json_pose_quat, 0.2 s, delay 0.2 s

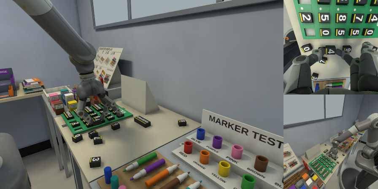R 464 207 923, 8 -1 -100, 98 -17 8, 29, tips 0 -28 175, 30 104 173, 0 25 178, -30 99 174. Base. Camera 152 -437 1253, 64 70 -32, 73 -68 -3
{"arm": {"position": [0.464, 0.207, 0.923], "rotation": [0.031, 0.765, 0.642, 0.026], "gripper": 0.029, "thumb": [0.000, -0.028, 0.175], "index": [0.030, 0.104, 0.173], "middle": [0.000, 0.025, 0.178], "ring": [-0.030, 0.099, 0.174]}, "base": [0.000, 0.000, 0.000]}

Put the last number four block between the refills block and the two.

{"arm": {"position": [0.430, 0.310, 0.922], "rotation": [0.029, 0.755, 0.655, 0.027], "gripper": 0.015, "thumb": [0.000, -0.023, 0.174], "index": [0.030, 0.109, 0.169], "middle": [0.000, 0.016, 0.175], "ring": [-0.030, 0.095, 0.176]}}
